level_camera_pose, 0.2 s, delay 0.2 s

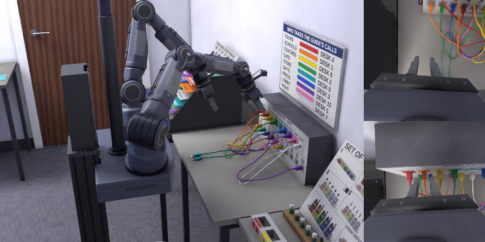R 330 754 1816, 48 87 12, 26 -1 -97, 28. L 124 757 1862, 38 92 7, 19 0 -98, 28. Base. Camera 938, -1 40 91, 100 3 0
R583689704548587512526499403028 L531689716538592507519500402028 B500500500

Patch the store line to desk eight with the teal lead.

R572689700537587531565499424028 L523692710526596494477500403028
